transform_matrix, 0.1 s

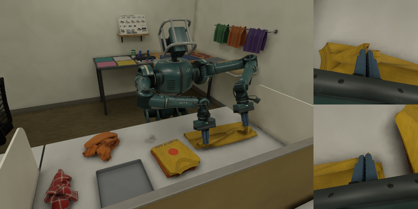R 522 -28 66, 35 -1 -94, 3 -100 2, 3. L 513 237 111, 43 1 -90, 6 -100 2, 3. Base. Camera 1192 -552 706, -83 31 -46, 34 94 0
right matrix: 0.935 0.025 0.354 0.522 0.032 -0.999 -0.014 -0.028 0.354 0.024 -0.935 0.066; gripper: 0.003
left matrix: 0.902 0.059 0.427 0.513 0.060 -0.998 0.011 0.237 0.427 0.015 -0.904 0.111; gripper: 0.003
base: 0.000 0.000 0.000

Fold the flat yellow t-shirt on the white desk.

right matrix: 0.926 0.025 0.377 0.513 0.032 -0.999 -0.013 -0.029 0.377 0.024 -0.926 0.063; gripper: 0.000
left matrix: 0.882 0.128 0.454 0.492 0.130 -0.991 0.026 0.237 0.453 0.036 -0.891 0.105; gripper: 0.005
